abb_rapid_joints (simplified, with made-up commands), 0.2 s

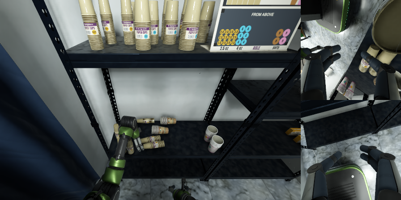R joints -2 -41 126 40 -53 75, 331 -174 592, 52 -12 -84, -18 -98 3, 44, tips 0 -31 145, 12 30 146, -12 31 146. L joints -11 20 93 5 -95 -149, 546 67 695, -36 -32 -87, 89 17 -43, 49, tips 0 34 146, 12 -32 146, -12 -33 146. Torso joints 418. Base. Head 0 38. Camera 118 -1 1437, 79 0 -62, 0 -100 0
T_ROB_R: MoveAbsJ [-2.4,-40.8,125.6,40.1,-53.1,75.0], v10, fine, tool0;
T_ROB_R: g_MoveTo 44.3;
T_ROB_R: Set_thumb [0.0,-31.1,145.2];
T_ROB_R: Set_index [11.5,29.9,146.4];
T_ROB_R: Set_middle [-11.5,30.5,146.5];
T_ROB_L: MoveAbsJ [-11.0,19.9,93.4,4.6,-94.9,-149.2], v10, fine, tool0;
T_ROB_L: g_MoveTo 49.5;
T_ROB_L: Set_thumb [0.0,34.0,145.6];
T_ROB_L: Set_index [11.5,-32.5,146.2];
T_ROB_L: Set_middle [-11.5,-32.6,146.4];
Set_torso [417.9];
Set_base [0.0,0.0,0.0];
Set_head [0.0,38.0];

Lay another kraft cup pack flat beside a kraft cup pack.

T_ROB_R: MoveAbsJ [-2.5,-40.8,125.6,40.0,-53.2,75.2], v10, fine, tool0;
T_ROB_R: g_MoveTo 44.4;
T_ROB_R: Set_thumb [0.0,-31.3,145.2];
T_ROB_R: Set_index [11.5,29.2,146.4];
T_ROB_R: Set_middle [-11.5,30.7,146.4];
T_ROB_L: MoveAbsJ [-6.7,29.2,76.1,10.7,-87.3,-150.7], v400, fine, tool0;
T_ROB_L: g_MoveTo 49.7;
T_ROB_L: Set_thumb [0.0,33.4,145.7];
T_ROB_L: Set_index [11.5,-32.2,146.2];
T_ROB_L: Set_middle [-11.5,-32.5,146.4];
